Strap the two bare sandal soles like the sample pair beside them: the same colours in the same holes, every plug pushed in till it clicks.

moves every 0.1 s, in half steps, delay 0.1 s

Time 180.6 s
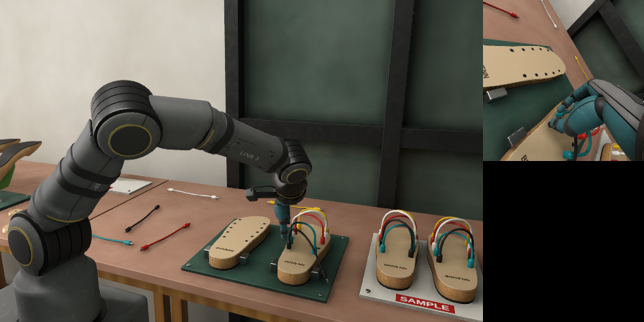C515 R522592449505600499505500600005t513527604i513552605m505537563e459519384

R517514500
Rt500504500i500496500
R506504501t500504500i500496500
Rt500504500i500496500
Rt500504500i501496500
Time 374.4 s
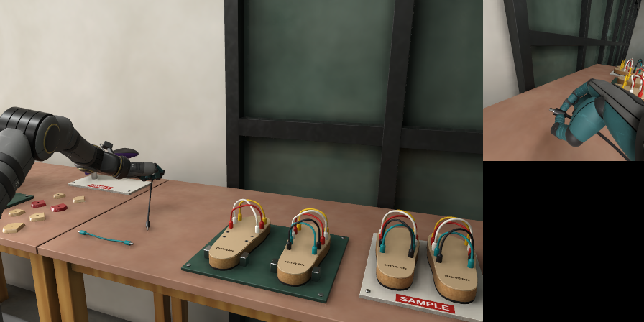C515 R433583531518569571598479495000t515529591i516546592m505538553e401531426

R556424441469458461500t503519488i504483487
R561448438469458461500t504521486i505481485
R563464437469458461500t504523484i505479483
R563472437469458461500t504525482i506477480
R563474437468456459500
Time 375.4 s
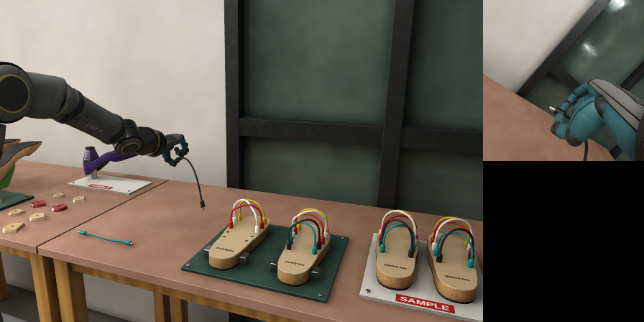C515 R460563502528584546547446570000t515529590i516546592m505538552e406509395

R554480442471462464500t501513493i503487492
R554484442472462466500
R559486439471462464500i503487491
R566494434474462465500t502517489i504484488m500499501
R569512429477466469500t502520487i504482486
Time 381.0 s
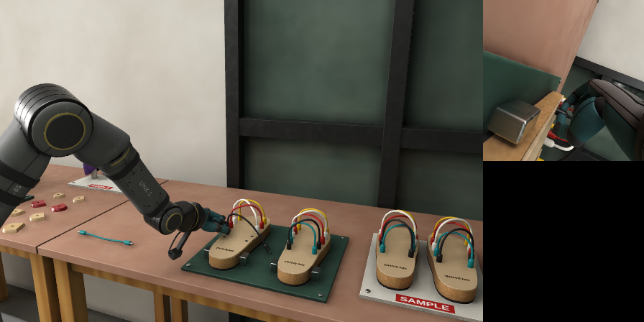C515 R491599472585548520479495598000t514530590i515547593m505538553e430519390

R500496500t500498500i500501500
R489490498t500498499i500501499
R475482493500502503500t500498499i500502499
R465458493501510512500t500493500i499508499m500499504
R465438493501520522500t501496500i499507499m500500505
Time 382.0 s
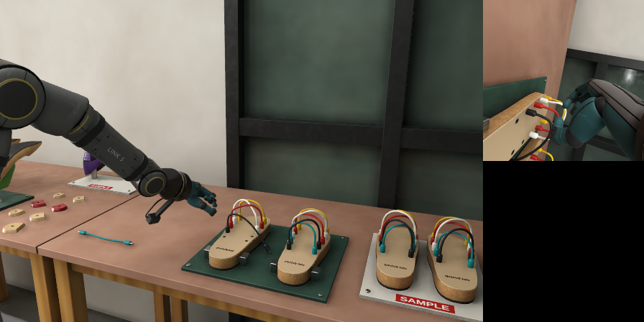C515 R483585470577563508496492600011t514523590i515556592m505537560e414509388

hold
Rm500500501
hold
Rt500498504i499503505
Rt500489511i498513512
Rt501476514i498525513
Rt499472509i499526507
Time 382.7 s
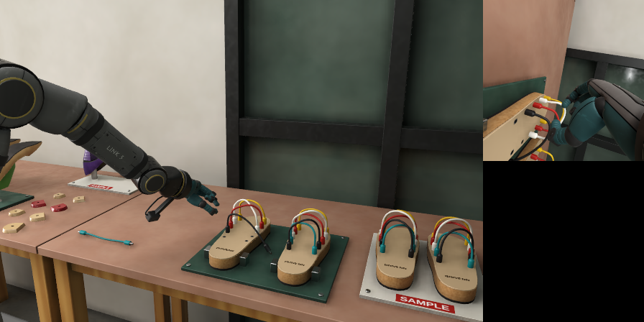C515 R483585470577564508497492600021t515517598i513564601m505537562e414509388

Rt499477503i501519500
Rt498487499i501509498
hold
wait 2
R506496498501504504500t500503501i500496501
R514490495500506507500t500509501i500490501
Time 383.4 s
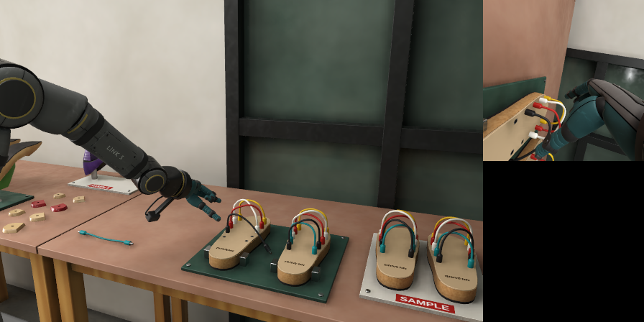C515 R483585470577564508497492600060t513490603i513588604m505537562e414509389

R523484491502512513500t500511501i500488501
R531480487503516518500t500512500i500491499
R533478488501518519500t500511500i500491499
R533478488501516519500t500511500i500489500
R530480490502514516500t500513500i500487500
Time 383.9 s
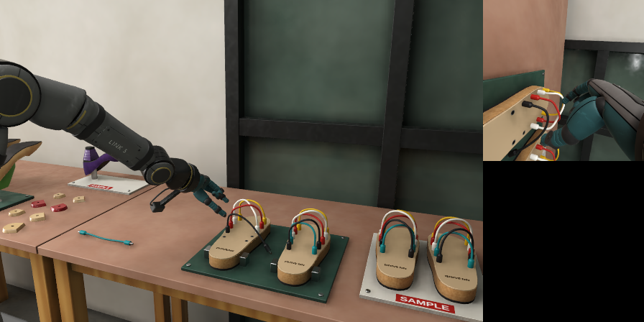C515 R488582468570571502506491599038t513504605i513573605m505537562e412509390

R527482490503512515500t500511500i500488500
R527486490501512514500t500509500i500488500
R527486490502514516500t500508500i500495500
R532486489502516516500t500508500i500495500
R537490486503518518500t500511497i501488496m500500499e496514538
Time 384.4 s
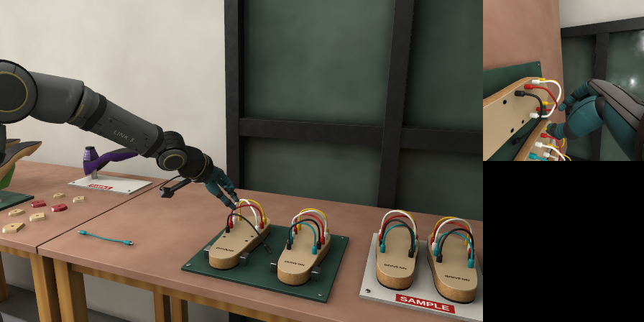C515 R494579466561579496517491598015t513519605i513556606m505537562e409509395

R540500483503520520500t500501500i500498500m500500501
R541510485501520522500t500505499i500495499m500499500
R541522485501520522500t502519493i503484493m500500498
R543530484502520523500t500502500i500498500m499500500
R543534484504520522500t500495501i499508502m500500501
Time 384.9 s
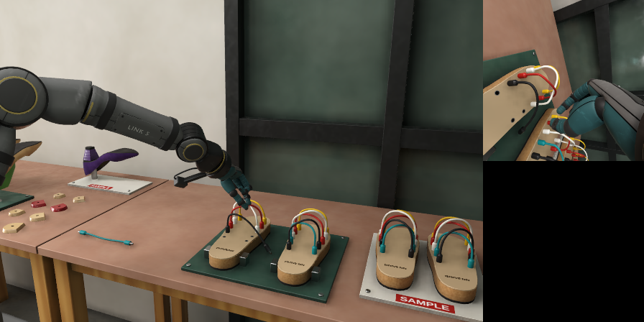C515 R501580463547588490532494594000t513530603i514546603m505536562e410513403

R541536485504520522500
R540536483503520520500
R538538484503518520500t499498501
R531542487502514516500
R520546493503510510500
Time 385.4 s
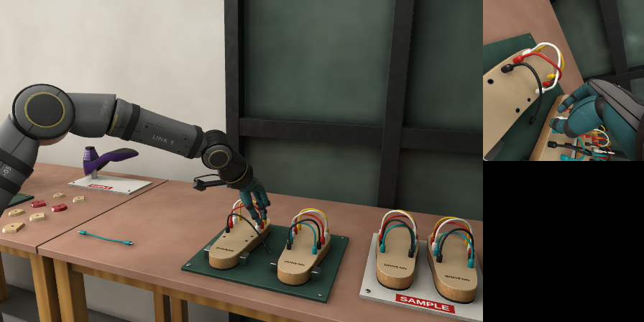C515 R510588459530594486547499588007t513526604i513553605m505536563e418521409

R509542496
R503530498
R500518500500500500500
hold
hold
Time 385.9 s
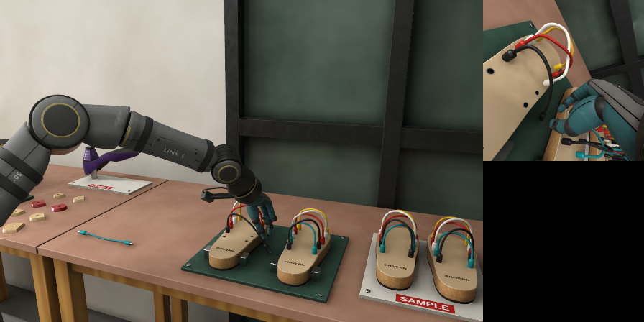C515 R512596458525596485551500586007t512525605i513553605m505536563e422525411

hold
R500508500
R498518501
R495524504
R492524506500498500500t500504500i500499500
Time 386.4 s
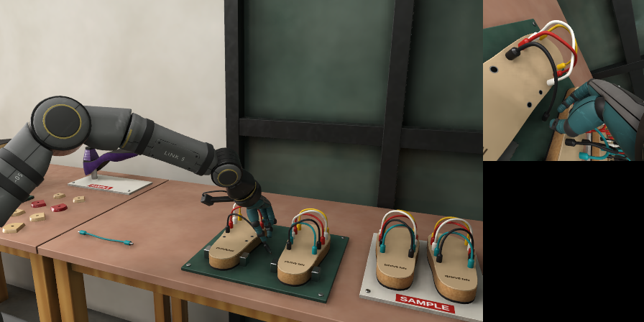C515 R512598458525596485551500586007t512525605i513553605m505536563e422525411

R490520507t500506500i500496500
R492514506
R495508504t500505500i500496500
Rt500505500i500496500
Rt500505500i500496500
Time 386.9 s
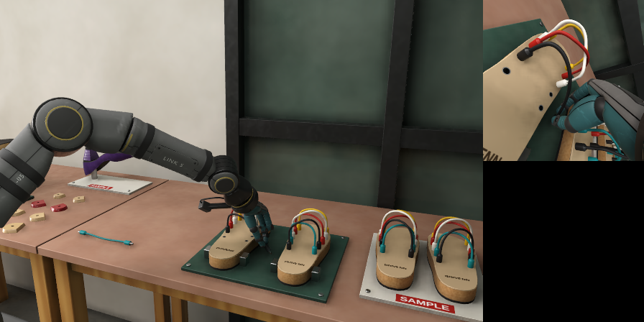C515 R510601459525596485550500587000t513532605i513549605m505536563e423526411

Rt500505500i500496500
Rt500506500i501495500
Rt500507499i501494499
Rt500507499i501493499
R500498500t500508498i500496499
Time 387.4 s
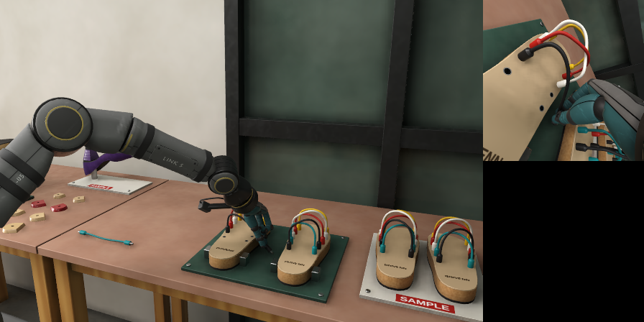C515 R510601459525596485550500587000t513534606i513547606m505536563e422526411

R499484498505502506500t501517495i502487496m500500499
R499468498509506513500t502526490i504478490m500500497
R498446497517508523500t504532486i506472486
R498436497523512531500i506472486m500500497
R494442495530514537500m500500497
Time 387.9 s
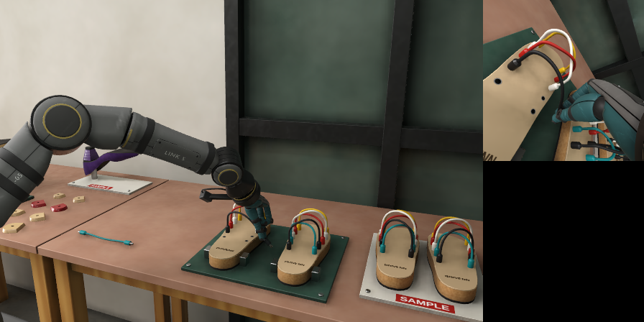C515 R509596459516598491553499585000t513535606i513547606m505537560e423524410

R486460495534516542500t503528488i505474488
R480480493536516546500t502521493i504481493m500500497
R477492492537516547500t502518494i503484494
R475498493537516547500m500500497
R476502495533514545500
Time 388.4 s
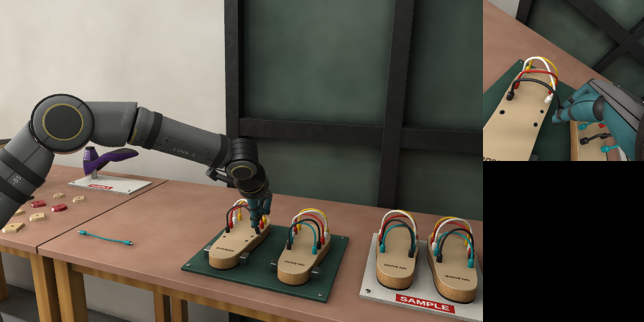C515 R504589459480596519564498576000t513535606i514547607m505538557e428523402

R480508497524510532500i502483494m500500498
R487512499514506519500i501484494m500500498
R493510500507504510500m500500498
Rm500500498
Rt501518494
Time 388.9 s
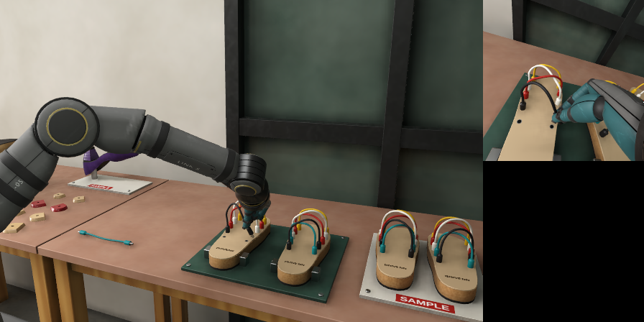C515 R501590459467589531568500573000t513535606i514544606m505538554e430524400

hold
Rt501518494i503486495
Ri503485494
Rt501519493
Ri499485493
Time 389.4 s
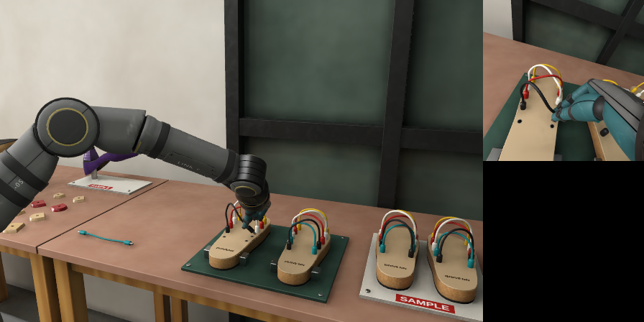C515 R501590458466589531569500573000t515537605i520543606m505538553e430524400

Rt499516494i496488495
R500496500
R500490500
R501484502498498497500
R504480502493496490500e490496510
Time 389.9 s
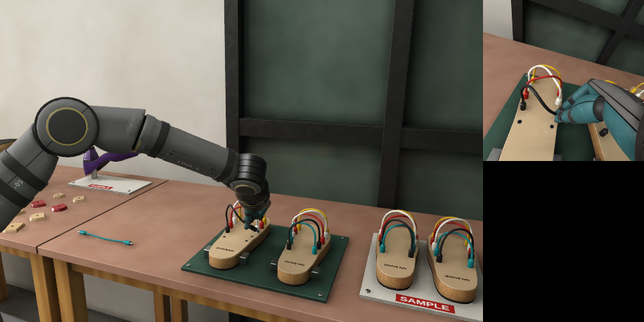C515 R501590458466589531569500573000t509538605i514544606m505538553e430524400

R507484502488492484500
R511492504482490476500
R514502505477488469500
R515506507475488466500
R515508507474486465500
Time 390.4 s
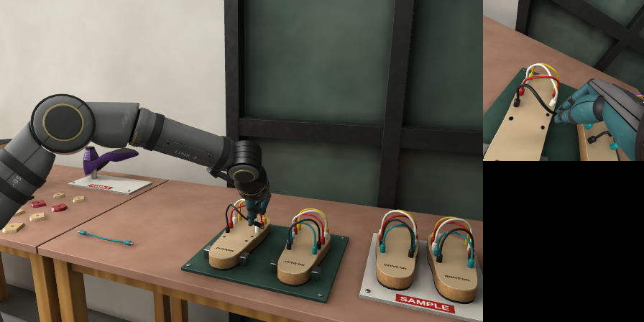C515 R504588459482597517563498578000t509538605i514544606m505538553e427523403

R515508507474486465500
R514508505474486465500
R514510505475486466500
R514510505475486466500
R514512505475486466500
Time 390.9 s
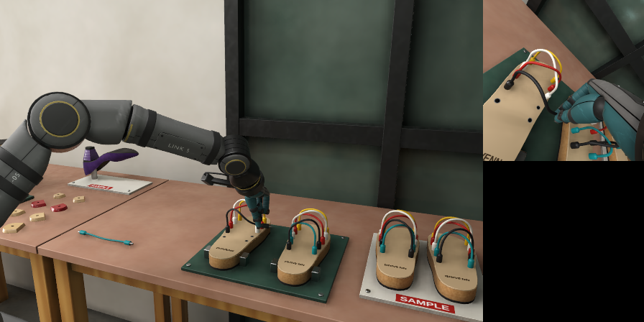C515 R507590459505600499554498584000t509538605i514544606m505538553e424523406

R512514506477488469500
R510522503482490476500
R507528502488494484500t504514496i502488496
R503530500t504504498i501496498m500500502
R501524502t503491500i499508500m500499506
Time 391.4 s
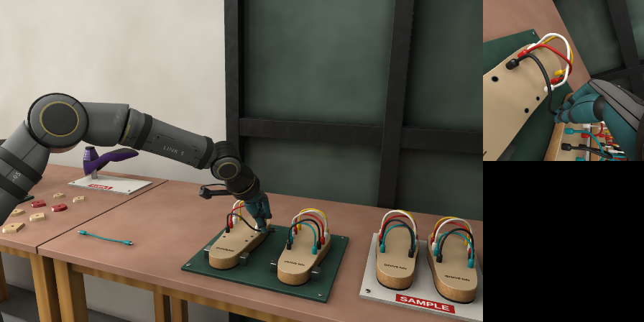C515 R510595460524596487547500588000t509537605i514544606m505538553e422524410

R500514500499500498500t504485500i499513500m500499508
Rt504485499i498516499m500499507
Rt503489499i499511499m500499503
Rt500495500i499504500m500500502
Rt500499500
